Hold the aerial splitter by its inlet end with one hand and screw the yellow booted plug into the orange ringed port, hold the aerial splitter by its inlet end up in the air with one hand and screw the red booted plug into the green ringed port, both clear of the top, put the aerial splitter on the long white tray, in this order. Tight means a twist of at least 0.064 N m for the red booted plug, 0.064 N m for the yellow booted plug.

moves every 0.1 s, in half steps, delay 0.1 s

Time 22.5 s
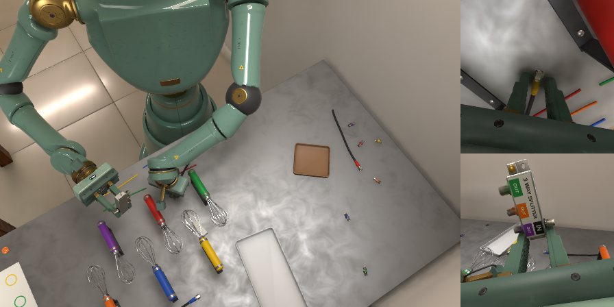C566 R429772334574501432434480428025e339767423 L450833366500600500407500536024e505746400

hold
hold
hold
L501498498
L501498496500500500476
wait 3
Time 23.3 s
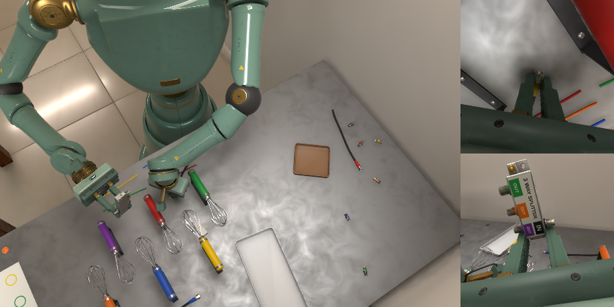C566 R429772334574501432434480428025e339767423 L450833365500600500407500536011e505746400

hold
hold
L500474500
L500446500
L500416500
R504500501 L502398501
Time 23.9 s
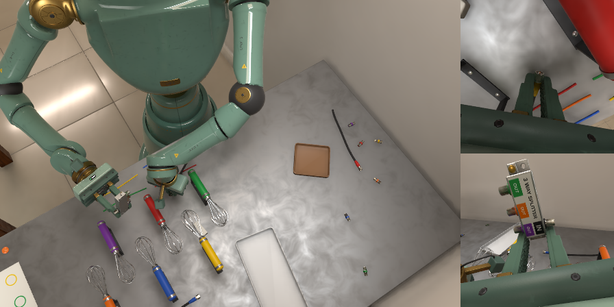C566 R429772334574501433434480428025e339767423 L450823365500600500407500536011e509740398

R516500504 L503384499
R532502506 L508380496501502503500
R552504509 L530388488504508512500
R567506510 L556406476508514520500
R577506512 L580426464510520529500
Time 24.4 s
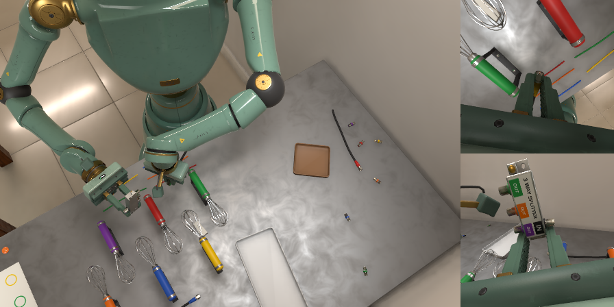C566 R438774335574501432434480428025e346772422 L456795362492600502409492541011e523724395

R577506512 L592446460510524536500
R579506512 L598456455509524538500
R579506512 L600458456509524538500
R579506512 L600458456509526538500
R576508513 L597456457509526538500
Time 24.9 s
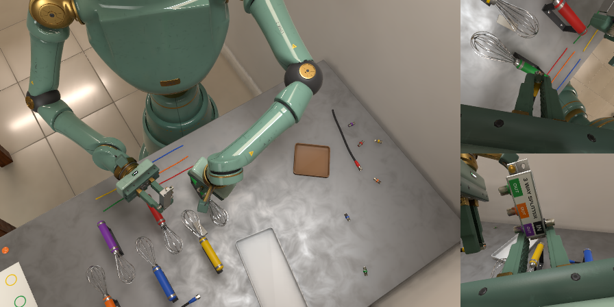C566 R459776338574501432434480428025e364782422 L481782351462591515428461557011e543727403

R568506513 L583458461508524535500
R558504511 L561464469506522530500
R544504508 L515478489504514518500e474508488
R534502506 L477492504502506507500
R518500504 L471500508
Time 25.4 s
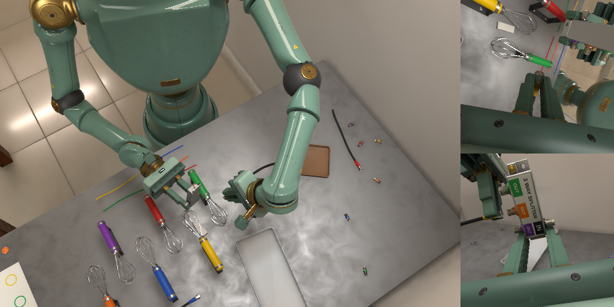C566 R473778340573502432434480428025e378786423 L492775345446580526448444565011e540728401

hold
R499500502
hold
L497498503
L487492512502500501500
L476486523
